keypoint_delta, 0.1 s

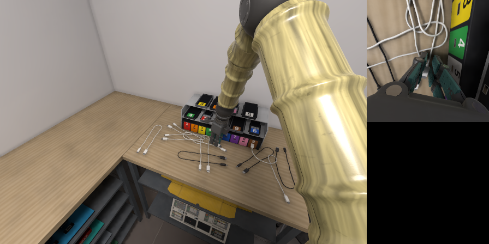R 179 626 637, -7 100 5, 67 1 74, 15. Base. Head 1 38. Camera 648, 0 61 79, 100 0 0

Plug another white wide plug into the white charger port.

R501486500511501513490500492 B500500500
